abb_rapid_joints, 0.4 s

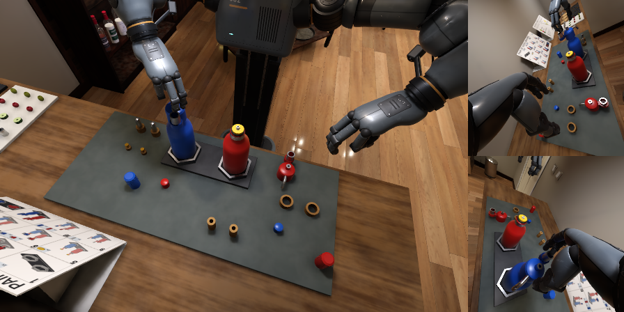R joints 103 89 -86 131 101 -49 17, 509 -120 286, 1 -1 -100, 67 74 0, 66, tips 16 5 123, 27 87 125, 6 88 125, -13 40 67. L joints 59 96 -40 104 125 -71 -33, 539 319 309, 0 0 -100, -51 86 0, 68, tips 16 -4 123, 27 -89 124, 6 -89 125, -13 -41 66. Torso joints 720. Base. Camera 910 147 704, -54 -13 -83, -28 96 4
T_ROB_R: MoveAbsJ [102.8,89.0,-86.5,130.8,101.3,-48.7,16.8], vmax, fine, tool0;
T_ROB_R: g_MoveTo 65.9;
T_ROB_R: Set_thumb [16.5,5.5,123.4];
T_ROB_R: Set_index [27.3,87.4,124.7];
T_ROB_R: Set_middle [5.6,88.3,124.8];
T_ROB_R: Set_ring [-13.1,40.2,66.7];
T_ROB_L: MoveAbsJ [58.9,96.5,-39.8,104.4,125.3,-71.2,-33.2], vmax, fine, tool0;
T_ROB_L: g_MoveTo 68.3;
T_ROB_L: Set_thumb [16.4,-4.1,123.4];
T_ROB_L: Set_index [27.4,-88.7,124.4];
T_ROB_L: Set_middle [5.6,-89.2,124.8];
T_ROB_L: Set_ring [-13.1,-40.7,66.3];
Set_torso [719.9];
Set_base [0.0,0.0,0.0];

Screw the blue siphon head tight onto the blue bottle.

T_ROB_R: MoveAbsJ [92.6,78.6,-72.4,110.2,133.6,-66.8,-43.7], vmax, fine, tool0;
T_ROB_R: g_MoveTo 66.1;
T_ROB_R: Set_thumb [16.4,5.8,123.4];
T_ROB_R: Set_index [27.4,87.5,124.7];
T_ROB_R: Set_middle [5.6,88.4,124.8];
T_ROB_R: Set_ring [-13.1,40.2,66.8];
T_ROB_L: MoveAbsJ [58.9,96.5,-39.7,104.3,125.3,-71.4,-33.2], vmax, fine, tool0;
T_ROB_L: g_MoveTo 68.6;
T_ROB_L: Set_thumb [16.4,-4.4,123.4];
T_ROB_L: Set_index [27.5,-88.8,124.4];
T_ROB_L: Set_middle [5.6,-89.4,124.8];
T_ROB_L: Set_ring [-13.3,-40.6,66.4];
Set_torso [718.9];
